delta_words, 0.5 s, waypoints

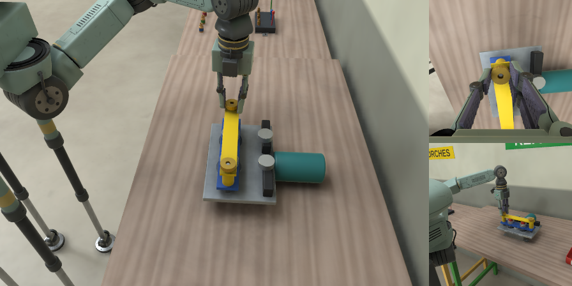R 35 517 655, 0 100 0, 98 0 -19, 30. Base. Camera 670, -1 71 71, 100 1 0

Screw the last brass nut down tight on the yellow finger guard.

R right 1 cw 60 close 3 B500500500
